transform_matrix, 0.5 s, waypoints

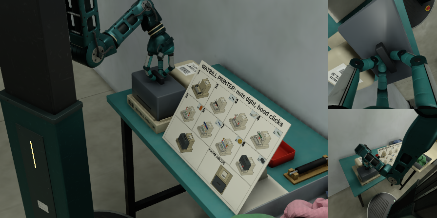R 350 -80 159, 0 0 -100, -11 99 0, 13, tips 0 -9 152, 24 14 153, -8 4 153. Base. Camera -843 -955 994, 68 49 -55, 59 -81 0
matrix: -0.994 -0.108 -0.005 0.350 -0.108 0.994 0.000 -0.080 0.005 0.001 -1.000 0.159; gripper: 0.013; thumb: 0.000 -0.009 0.152; index: 0.024 0.014 0.153; middle: -0.008 0.004 0.153
base: 0.000 0.000 0.000

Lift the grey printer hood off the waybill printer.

matrix: -0.993 -0.107 0.048 0.343 -0.108 0.994 -0.023 -0.078 -0.045 -0.028 -0.999 0.193; gripper: 0.000; thumb: 0.000 0.013 0.140; index: -0.002 -0.001 0.139; middle: 0.016 -0.009 0.134
